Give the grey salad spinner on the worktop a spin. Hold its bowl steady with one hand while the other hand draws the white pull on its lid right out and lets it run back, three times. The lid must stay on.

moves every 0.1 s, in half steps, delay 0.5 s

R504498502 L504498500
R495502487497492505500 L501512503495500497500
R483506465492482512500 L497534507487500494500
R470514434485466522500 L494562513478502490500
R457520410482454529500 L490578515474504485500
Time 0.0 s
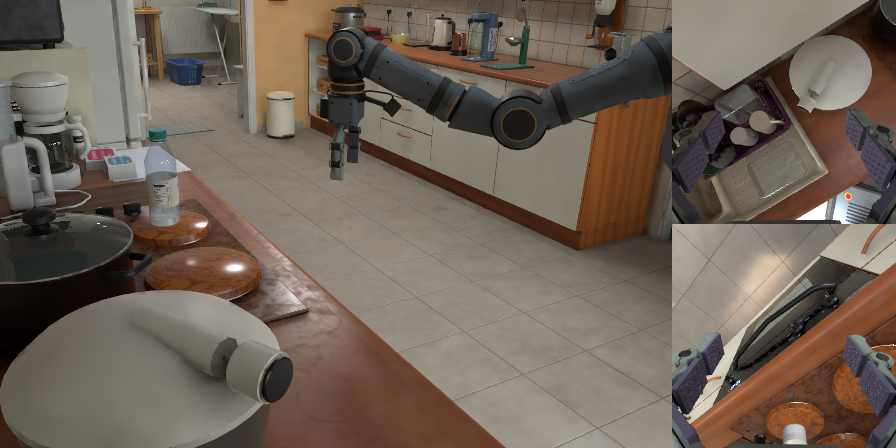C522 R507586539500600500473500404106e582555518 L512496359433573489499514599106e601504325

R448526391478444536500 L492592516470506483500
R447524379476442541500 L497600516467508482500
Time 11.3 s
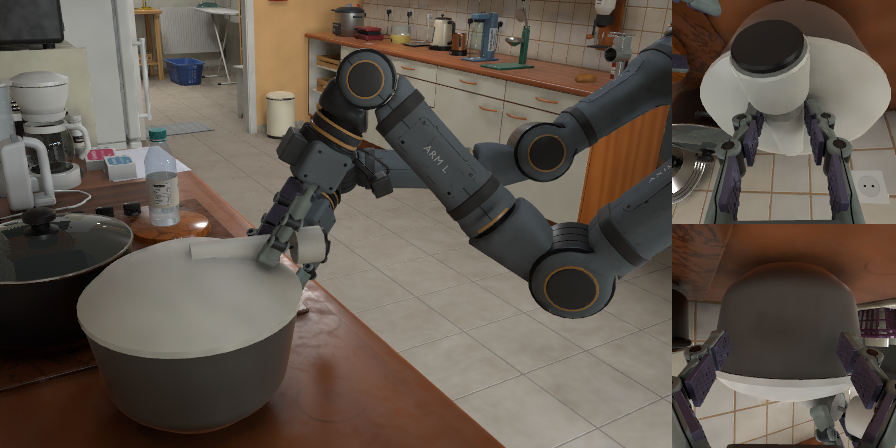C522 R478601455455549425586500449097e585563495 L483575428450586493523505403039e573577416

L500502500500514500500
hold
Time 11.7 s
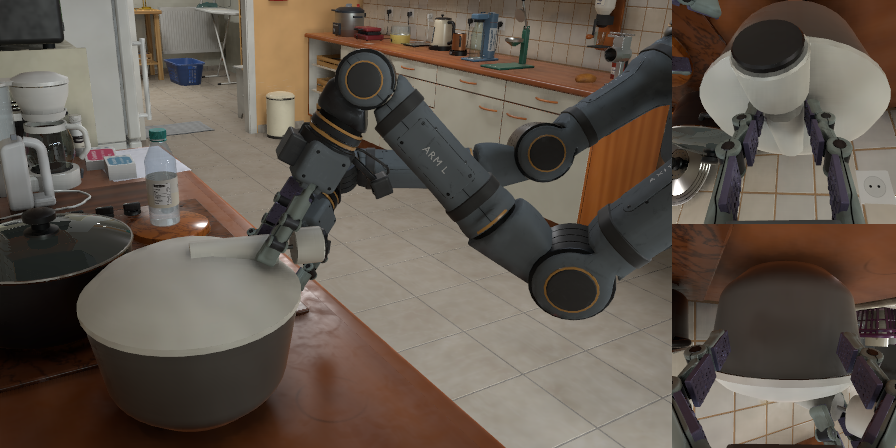C522 R478601455455549425586500449097e585563495 L483575428450587496518505402039e573577415

L501502503501502498536
hold
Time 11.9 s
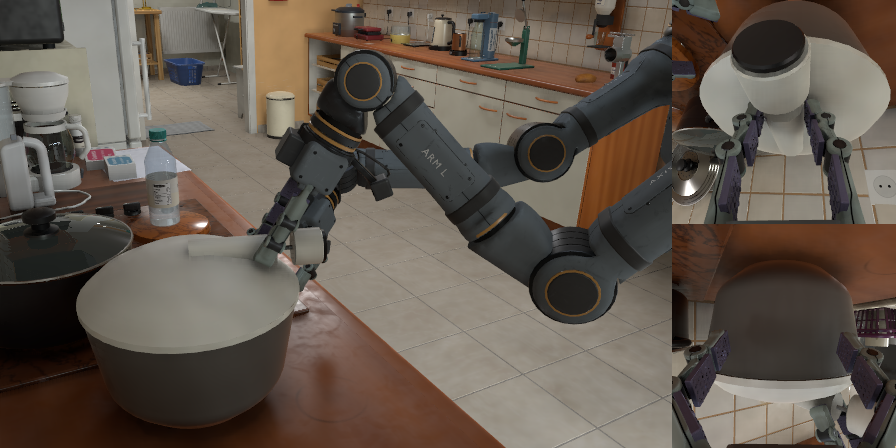C522 R478601455455549425586500449097e585563495 L483575428450587498514505401039e572577413

hold
L502500501500500500500
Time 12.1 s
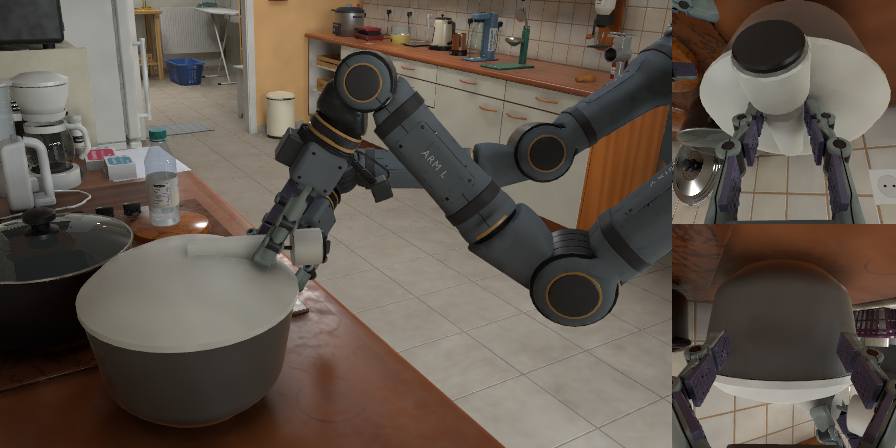C522 R478601455455549425586500449097e585563495 L482575428450586499511506401039e572577412

hold
hold
hold
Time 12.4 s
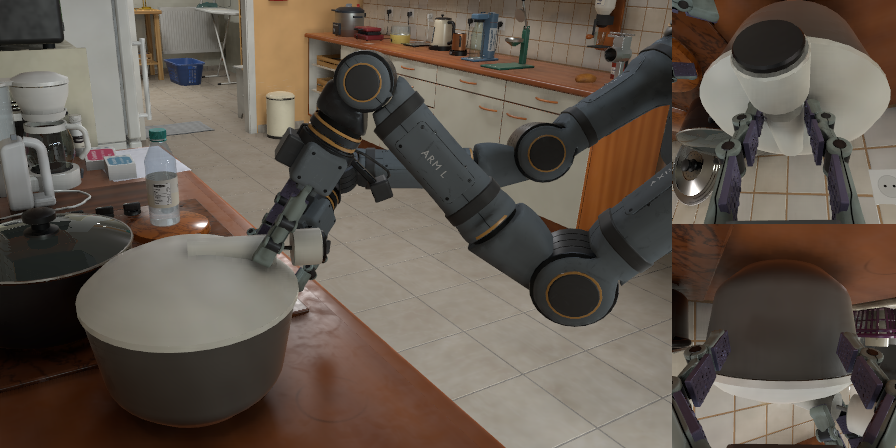C522 R478601455455549425586500449097e585563495 L482575428450587499511506401040e572577412

hold
R500498496 L506498501504500500500
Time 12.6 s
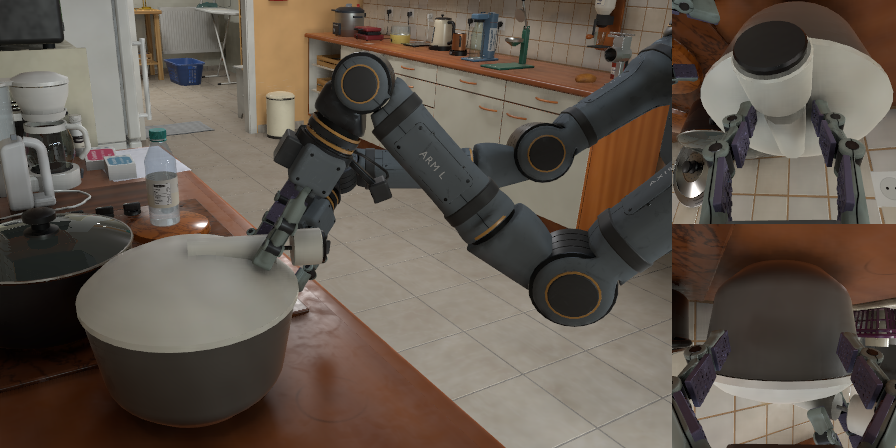C522 R478601455455549425586500449097e585563495 L482576428451587500511506401053e572577412

R493500483 L511498501512500499500
R486500473 L520500501520498496500
